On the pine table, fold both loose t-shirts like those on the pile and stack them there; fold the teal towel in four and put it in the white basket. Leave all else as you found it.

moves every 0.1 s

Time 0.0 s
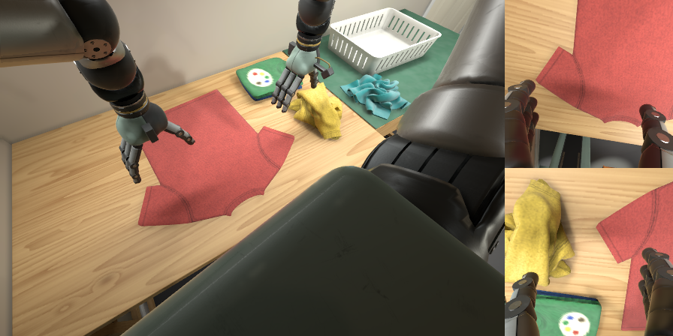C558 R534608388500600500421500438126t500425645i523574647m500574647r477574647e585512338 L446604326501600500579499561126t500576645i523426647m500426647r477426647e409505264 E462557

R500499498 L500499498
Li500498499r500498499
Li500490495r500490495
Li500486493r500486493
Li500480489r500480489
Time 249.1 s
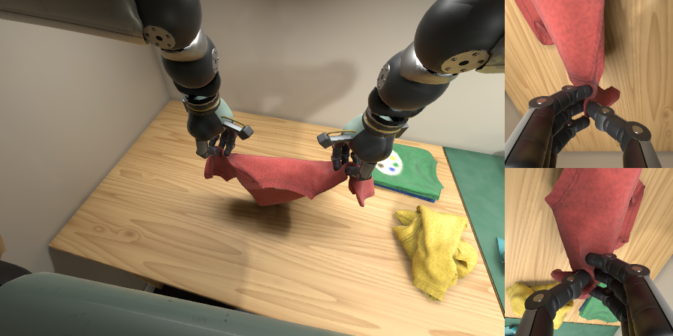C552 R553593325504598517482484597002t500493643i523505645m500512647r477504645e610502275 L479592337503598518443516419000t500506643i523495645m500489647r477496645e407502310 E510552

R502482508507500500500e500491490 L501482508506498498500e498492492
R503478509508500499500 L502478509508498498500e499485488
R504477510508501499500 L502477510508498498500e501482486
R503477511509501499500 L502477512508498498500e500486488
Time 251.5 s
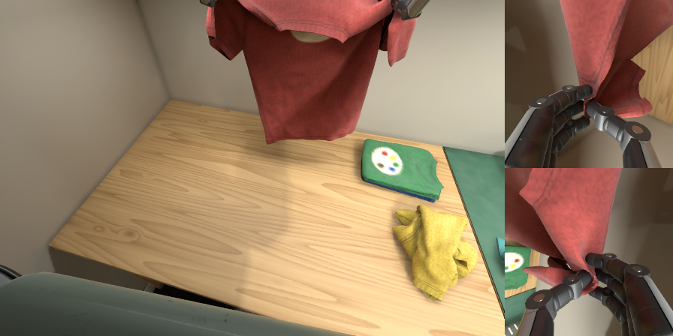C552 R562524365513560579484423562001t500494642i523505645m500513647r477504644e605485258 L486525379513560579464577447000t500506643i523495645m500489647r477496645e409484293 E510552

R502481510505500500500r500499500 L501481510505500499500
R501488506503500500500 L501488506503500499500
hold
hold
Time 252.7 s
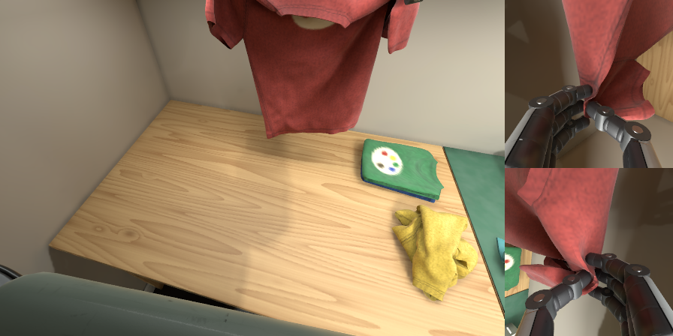C552 R562520368513557581484421559001t500494642i523505645m500513647r477503645e605484258 L486521381514557581465579450000t500506643i523495645m500489647r477496645e409483293 E510552

hold
hold
hold
hold
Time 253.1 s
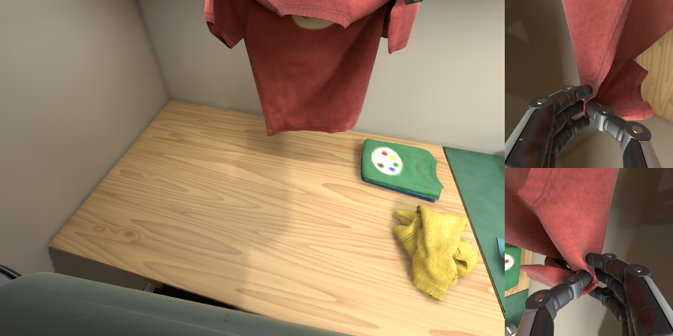C552 R562520368513557581484421559001t500494642i523505645m500513647r477503645e604484258 L486521381514557581465579450000t500506643i523495645m500489647r477496645e409483293 E510552

hold
hold
hold
hold
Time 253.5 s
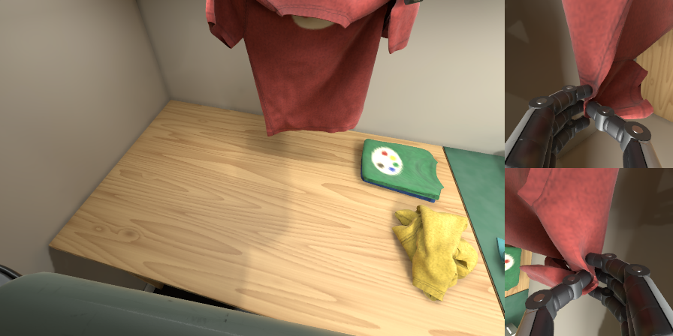C552 R562520368513557581484421559001t500494642i523505645m500513647r477503645e605484258 L486521381514557581465579450000t500506643i523495645m500489647r477496645e409483293 E510552

hold
hold
hold
hold
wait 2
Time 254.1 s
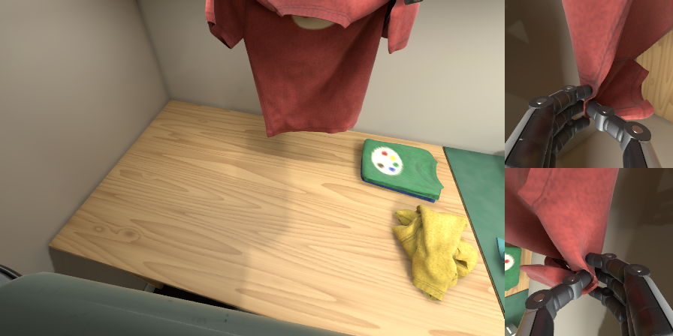C552 R562520368513557581484421559001t500494642i523505645m500513647r477503645e605484258 L486521381514557581465579450000t500506643i523495645m500489647r477496645e409483293 E510552

R501502509 L500502509
R502506519 L502506520
R502508526500501500500 L503508527
R502507527 L502507528500501500500e510506512
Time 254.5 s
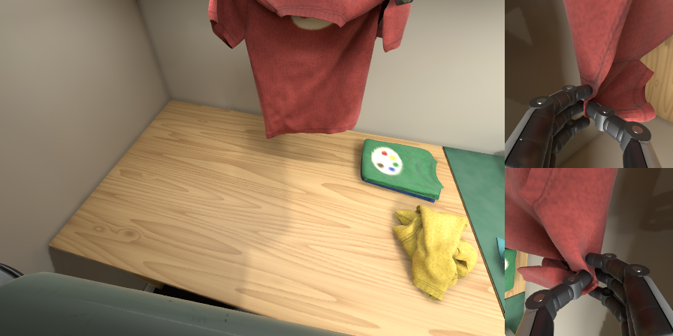C552 R563523377514558580485421559001t500494642i523505645m500513647r477503645e602486263 L487523390514558580465579449000t500506643i523495645m500489647r477496645e412485297 E510552

R502506526 L502506527
R502505524e489504516 L502506525
R502506522 L503506523
R502508520501501499500 L502508521
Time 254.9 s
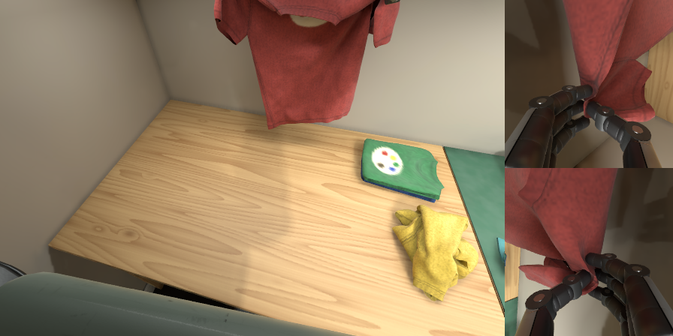C552 R564526388514558581485421559001t500494642i523505645m500513647r477503645e599488270 L489526402515558580465579450000t500506643i523495645m500489647r477496645e416488302 E510552

R502511515 L501510516500501500500
R500512509500501500500 L500513510
R500517503499500501500 L500517503499500500500
R500522499497500501500 L500522499498500501500e502506507
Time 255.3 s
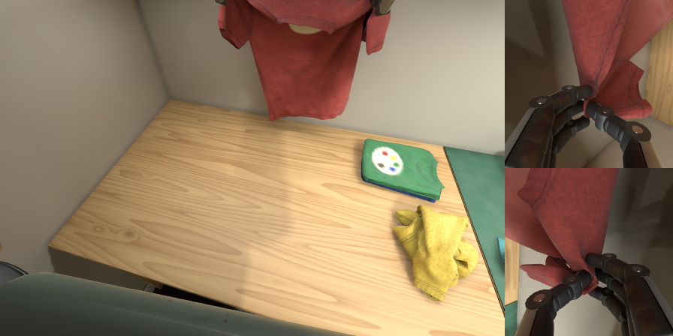C552 R565534392515559580485422561001t500494642i523505645m500513647r477503645e597491274 L489534406515559579464578449000t500506643i523495645m500489647r477496645e418491305 E510552

R501526498496500500500 L500526498497500501500e502506507
R500527498496500500500 L500528498496501501500e502508508
R499527495496499501500 L499527495496501501500
R498524490496499500500 L498523490496501501500
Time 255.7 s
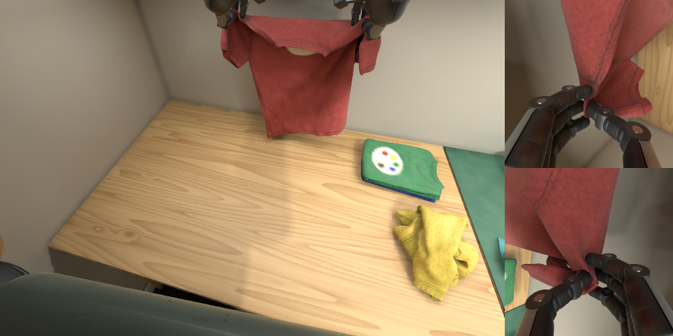C553 R564546390514564576485426565001t500494642i523505645m500513647r477503645e599494277 L489546405515564576462574445000t500506643i523495645m500489647r477496645e417494307 E510552

R498522483495499500500e503503501 L497521483495501502500
R497521477494499500500 L496520478495501502500
R496520473494499500500 L496521473495501502500
R495521470495499500500 L495521471495500502500
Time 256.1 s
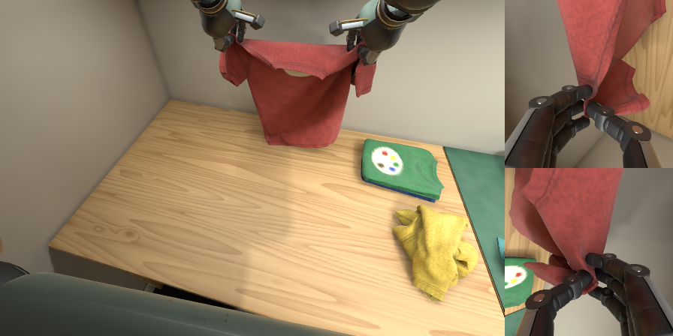C552 R563556381513570571484431571001t500494642i523505645m500513647r477503645e602495276 L487556395514569571459569440000t500506643i523495645m500489647r477496645e414496308 E510552

R495521469495500500500 L494521470495501502500e493500497
R495521468494499500500 L494521468494501502500
R495521468494499500500e505501496 L494520468494501502500
R495522469493499500500e504501497 L495522469494501502500
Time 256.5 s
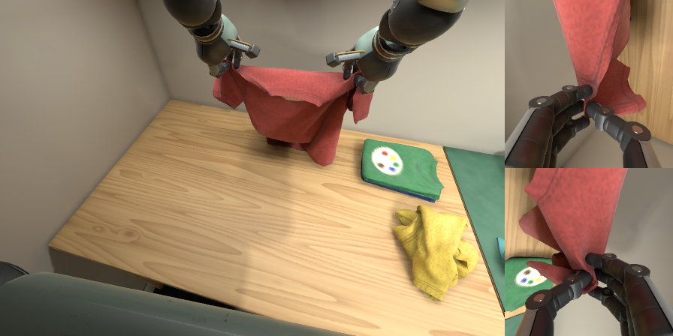C552 R560566367512575565483437576001t500494643i523505645m500513647r477503645e605496273 L484566381512575565456563435000t500506643i523495645m500489647r477496645e409496306 E510552

R495522472493499500500e503503500 L495522473494501502500
R496522474492498501500e504504501 L495523475493502503500
R496523475492498501500 L495523475492502503500
R496523474492498500500 L496523474492502503500
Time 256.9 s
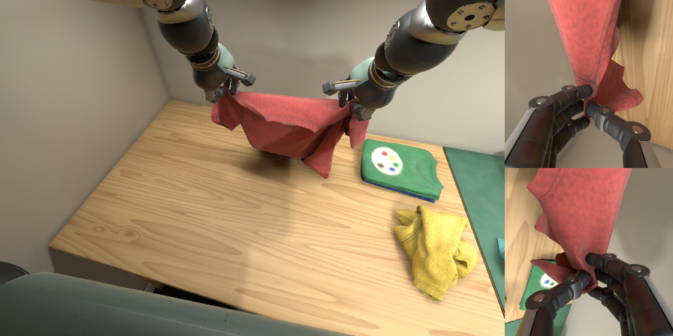C552 R558577356510582556482446582001t500494643i523505645m500512647r477503645e607497273 L482576370511582556452554430000t500506643i523495645m500489647r477496645e407498306 E510552

R495523474492498500500 L495522474492502502500
R495522475492498500500 L495522475492502502500
R496521475492498500500 L495522475493502503500e501504503
R496522475492498500500 L496522475493502503500e501503503
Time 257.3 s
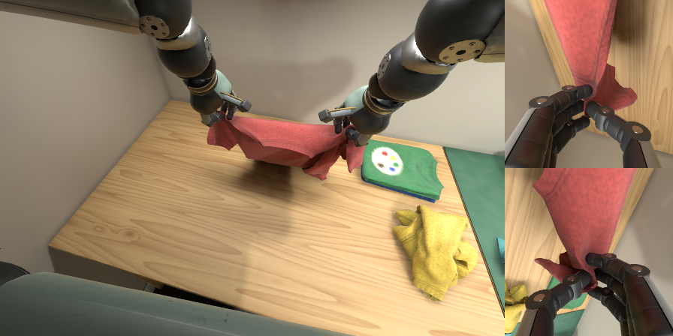C552 R556587345509588546479456587001t500494643i523505645m500512647r477503645e609500274 L480587359509588546448544427000t500506643i523495645m500489647r477496645e406500307 E510552

R496521476492498501500 L497520476493502502500e500504503
R495520475492498501500 L496521476493502502500
R495520475493498500500e499504504 L495520476493502502500
R496519477493498500500t500507497e498503505 L495519476493502503500
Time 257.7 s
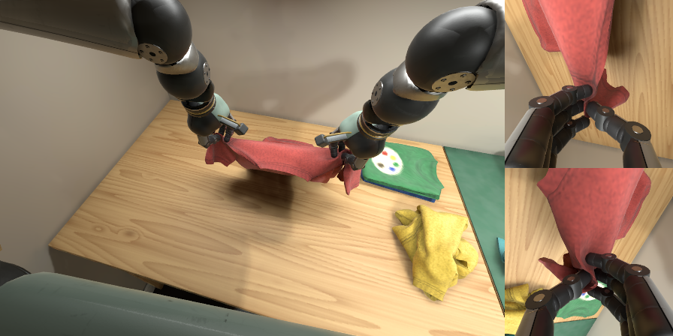C552 R554596334507593537476466591001t500494643i523505645m500512647r477503645e609502275 L478596349507593537445534424000t500506643i523495645m500489647r477496645e405502309 E510552

R496518477493498500500 L496519477493502503500
R496518477493498500500 L497518477493502502500
R496517477493498501500i500498500r500499500 L496517477493502502500
R496515477492497501500 L496516478493503502500
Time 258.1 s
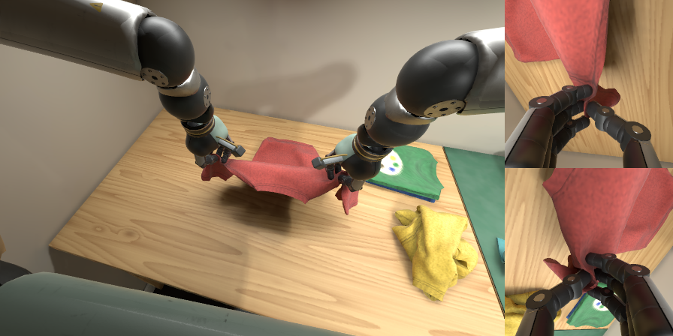C552 R552604325505596527474475593001t500494643i523505645m500512647r477503645e609505277 L476604339505596527441524423000t500506643i523495645m500489647r477496645e406504311 E510552

R496515478492497501500m500490497 L496515478493503501500
R496515478493497501500 L496515478493503501500
R497514479493497501500e500505504 L496514479493503502500e502504503
R497514479493498501500 L496514479493502502500
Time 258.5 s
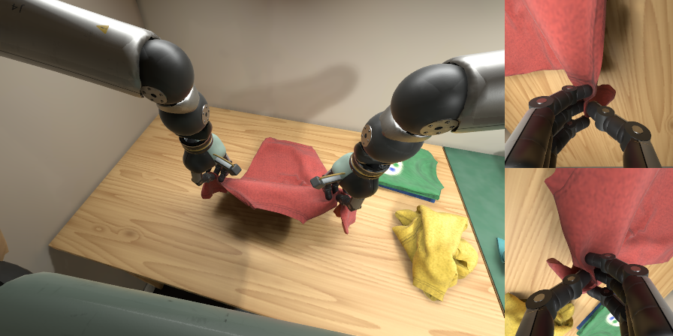C552 R551611315503599516470485594001t500494643i523505645m500512648r477502645e610507279 L474611330504599516437515424000t500506643i523495645m500489647r477496645e406507313 E510552

R497513480494498501500t500508497i500498499r500499500 L497513480494502502500
R496513480494497501500 L496513480494503502500
R496513480493497501500 L496513480493503501500
R497512480493498500500m500489496r500499499 L496513481493502501500
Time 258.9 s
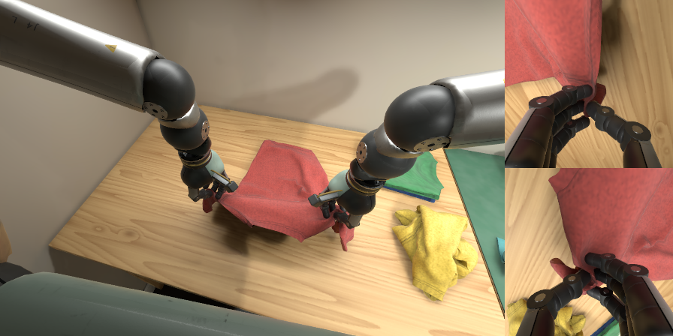C552 R549617307501600506466494594001t500494644i523504645m500512648r477502645e610511281 L473617321502600506434506425000t500506643i523495645m500489647r477496645e406510315 E510552

R497512481494498500500t500508496 L496512482494502502500
R497512482495498501500r500499499 L497511482495502502500
R498507488497498501500 L499507488
L500502495499501500500
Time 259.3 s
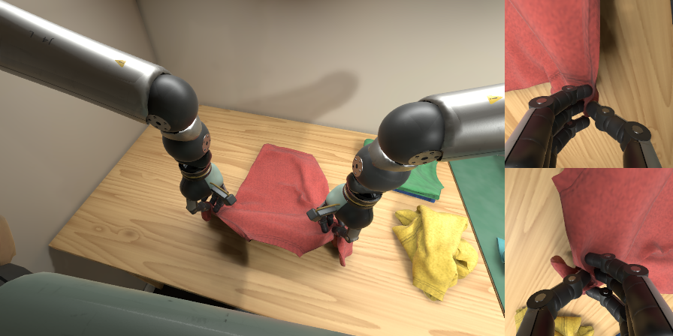C552 R548621301500600500464500593001t500494644i523504645m500512648r477501644e610514283 L472621315500600500432500426000t500506643i523495645m500489647r477496645e407513317 E510552

hold
hold
hold
hold
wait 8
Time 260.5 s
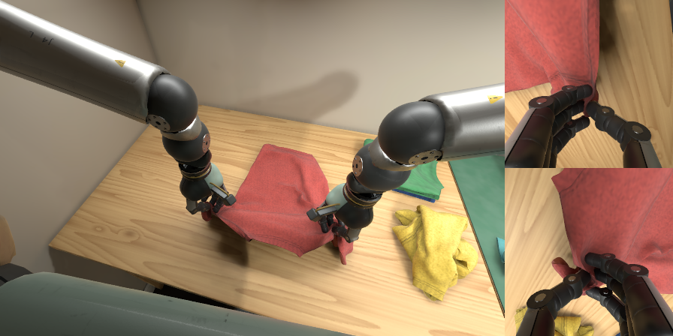C552 R548621301500600500464500593001t500494644i523504645m500512648r477501644e610514283 L472621315500600500432500427000t500506643i523495645m500489647r477496645e407513317 E510552

R501490505501502500500e499492496 L500490505502499500500e499492495
R502480511503503499500 L501480512504497499500e496487491
R502476512505503499500 L502475514505497499500e495487490
R502476512505503499500i500498499 L502476514505498499500e495488491
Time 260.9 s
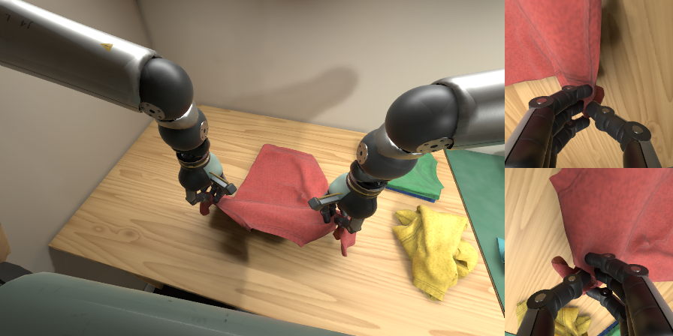C552 R548614305501600505467496594001t500494644i523504645m500512648r477501644e610509280 L472614320501600505434504425000t500506643i523495645m500489647r477496645e406509313 E510552

R502475514505504499500 L503475515505498499500e495488491
R502475515505504499500 L503474515505497499500e496489491
R503474515506504499500 L502473516505497499500e496489490
R503472515506504499500 L502472516506497498500e497488489
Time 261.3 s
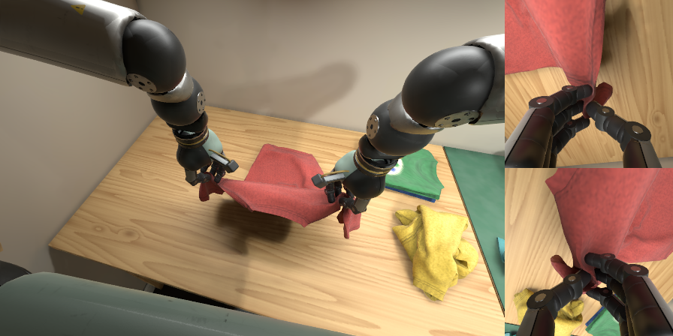C552 R549605311503599511472490595001t500494643i523504645m500512648r477501644e610503276 L473605326502599511437510423000t500506643i523495645m500489647r477496645e404503309 E510552

R502470515506504499500 L503470516506497498500
R502469516507504499500 L503469518506497499500
R503469518507503499500 L502469519507497498500
R504468520508503499500 L503467521508497497500
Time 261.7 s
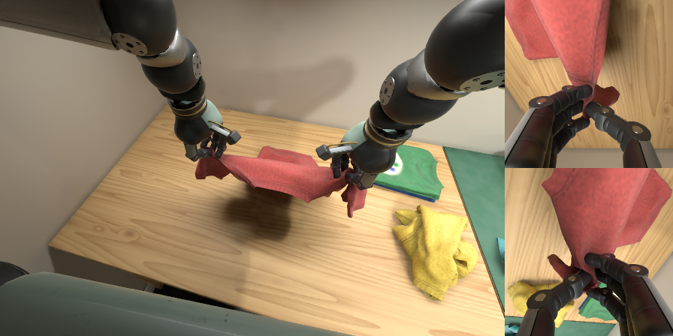C552 R551590320505597522478480595001t500494643i523504645m500512648r477501644e609498271 L475590336505597522441521422000t500506643i523495645m500489647r477496645e402499304 E510552

R503466522509503499500e496487490 L503466523509497497500
R503465523509504499500e495487491 L504465524509498498500
R503465522509504499500e495488491 L504465524509498498500
R503466521509503499500e492484488 L503465523509497497500e502490491
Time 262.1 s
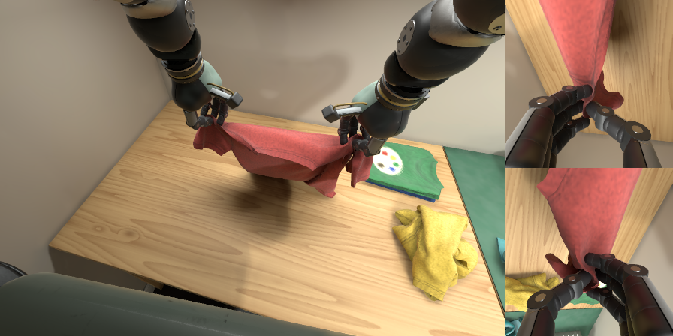C552 R552575330507594534483468593001t500494643i523504645m500512648r477501644e608492267 L476575347508594534445533423000t500506643i523495645m500489647r477496645e402495300 E510552

R504464520510503499500e489480484 L503464521509497497500e501490490
R503464517510503499500e491484486 L502465516508498497500e501491492
R502464512509503499500e493488489 L502464512509498497500e500492491
R501464508509503499500e495490489 L501464509509498497500e499491490
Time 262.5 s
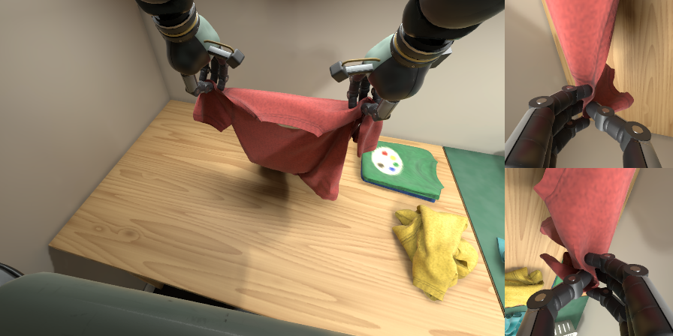C552 R554559339511588546486455588001t500494643i523504645m500512648r477501644e604485260 L478559355511588547450545426000t500506643i523495645m500489647r477496645e401490295 E510552

R500465503509503499500e496490488 L500465503508498498500e499492489
R500466499508503499500e496491487 L500465499508498498500e498492488
R500467496507502499500e497491486 L500466497507499497500e497493487
R499466496507502500500e497491485 L500466497507499497500
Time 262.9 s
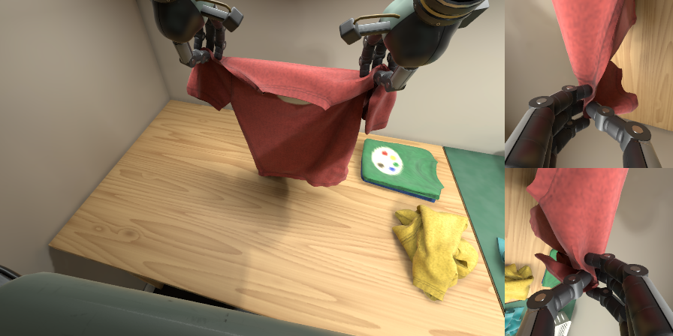C552 R554546340513583555489446584001t500494643i523504645m500513648r477501644e602481254 L478546357512582555454554430000t500506643i523495645m500489647r477496645e400487290 E510552

R499467495507502500500 L500468496506499498500
R500469495506502499500 L500469496506499498500
R500470496506501499500 L500470497506500498500
R499471495506501499500 L499471497505500498500
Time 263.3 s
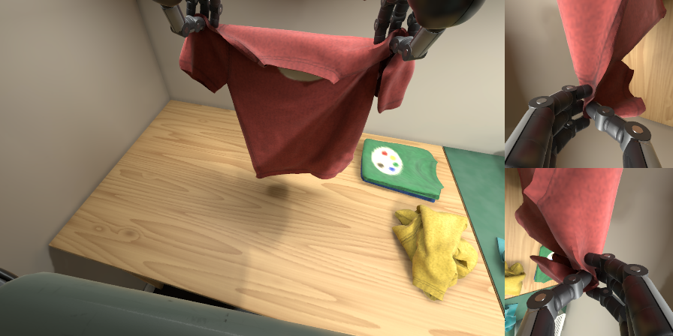C552 R554532338515577562491438578000t500494643i523504645m500513648r477501644e601478248 L478532356515576563457562435000t500506643i523495645m500489647r477496645e399484285 E510552

R499471495506502499500 L499471496505499498500e500494489
R499473495505502499500 L500473496505499498500e501493489
R500483497503501500500 L500484497
L500495499501500500500
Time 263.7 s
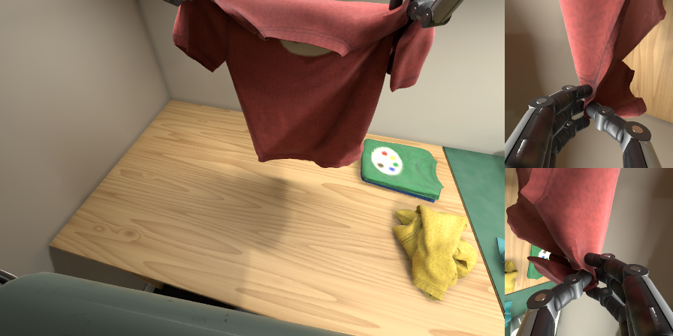C552 R554520337517571568492432573000t500494643i523504645m500513648r477501644e599475245 L478520355517571568459568439000t500506643i523495645m500489647r477496645e398482281 E510552

hold
hold
L500499498
hold
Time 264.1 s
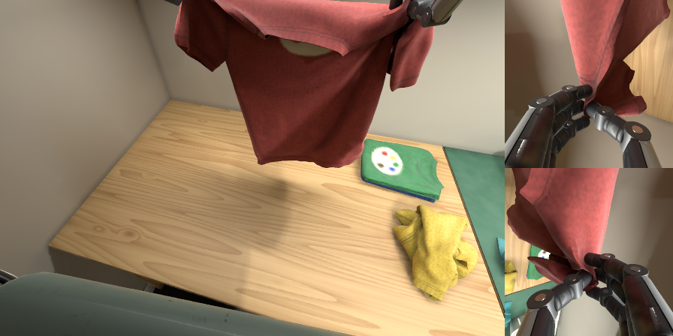C552 R554521337517571568492432573000t500494643i523504645m500513648r477501644e599475244 L478520355516571568459568439000t500506643i523495645m500489647r477496645e398482281 E510552

hold
R500499498
hold
hold
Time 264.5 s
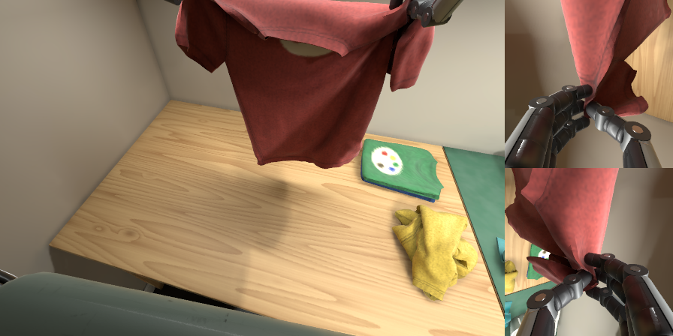C552 R554520337517571568492432573000t500494643i523504645m500513648r477501644e599475244 L478520355516571568459568439000t500506643i523495645m500489647r477496645e398482281 E510552

hold
hold
hold
hold
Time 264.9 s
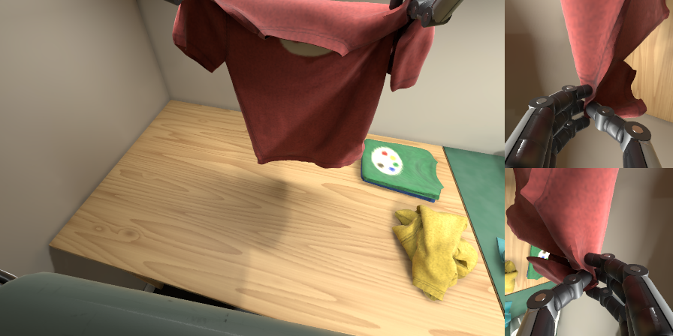C552 R554520337517571568492432573000t500494643i523504645m500513648r477501644e599475244 L478520355516571568459568439000t500506643i523495645m500489647r477496645e398482281 E510552

hold
hold
hold
hold
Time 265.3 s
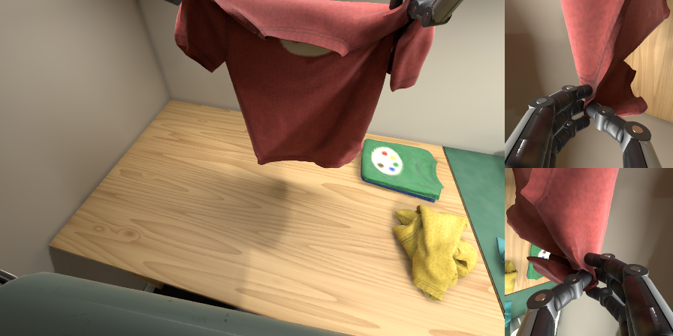C552 R554520337517571568492432573000t500494643i523504645m500513648r477501644e599475244 L478520355516571568459568439000t500506643i523495645m500489647r477496645e398482281 E510552

hold
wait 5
B494500500
B484501500
B474501500
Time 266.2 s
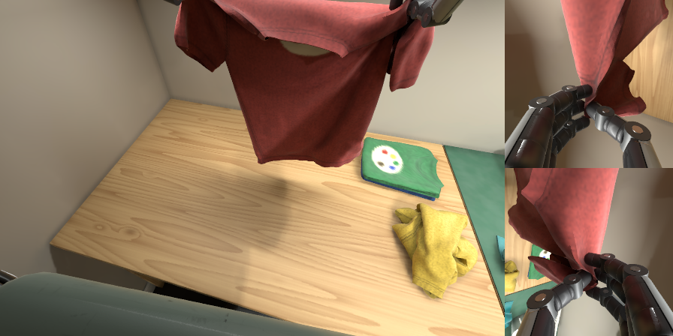C553 R553521337517572568492433574000t500494643i523504645m500513648r477501644e599475242 L478521355516572568459568439000t500506643i523495645m500489647r477496645e398482279 E510552

B465501500
B455502500
B448502500
B442502500
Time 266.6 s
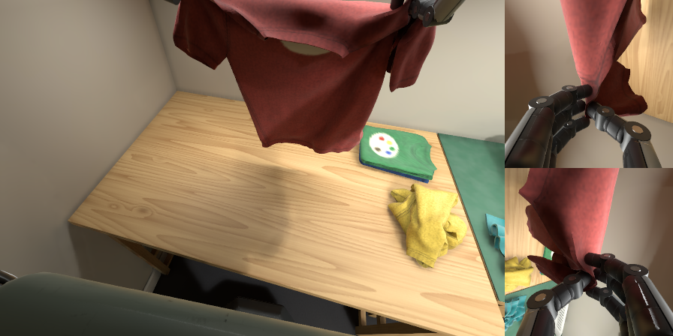C552 R553520336517571568492432573000t500494643i523504645m500513648r477501644e599475243 L478520354517571568459568439000t500506643i523495645m500489647r477496645e398482280 E510552

B438503500
B435503500
B434503500
B434503500
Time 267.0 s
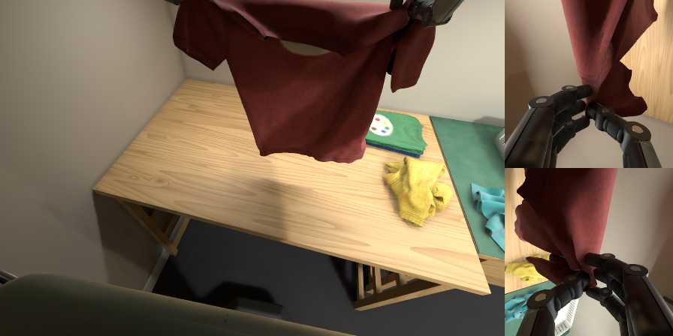C552 R553520337517571568492432573000t500494643i523504645m500513648r477501644e599475244 L478520355517571568459568439000t500506643i523495645m500489647r477496645e398482281 E510552

B435503500
B439502500
B445502500
B450502500
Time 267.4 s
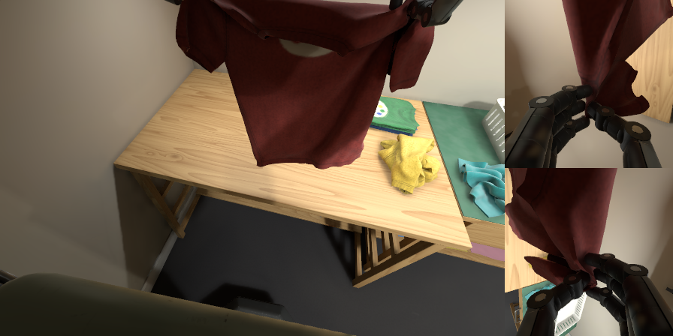C552 R554520337517571568492432573000t500494643i523504645m500513648r477501644e599475245 L478520355517571569459568439000t500506643i523495645m500489647r477496645e399482282 E510552

B459502500
B467501500
B477501500
B488501500
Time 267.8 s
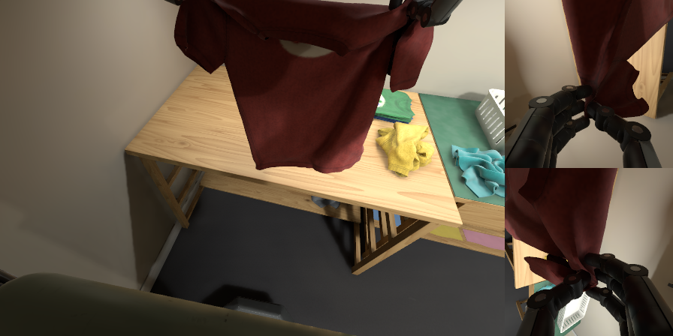C552 R554520337517571568492432573000t500494643i523504645m500513648r477501644e599476246 L478520356517571569459568439000t500506643i523495645m500489647r477496645e399482282 E510552

hold
hold
hold
hold
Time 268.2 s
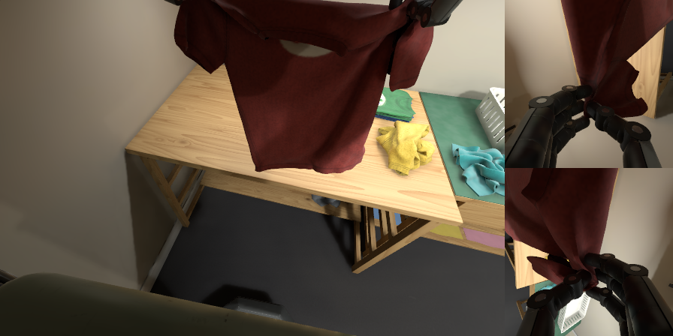C552 R554521337517572568492433573000t500494643i523504645m500513648r477501644e599475244 L478521356516571568459568439000t500506643i523495645m500489647r477496645e399482281 E510552

hold
hold
hold
hold
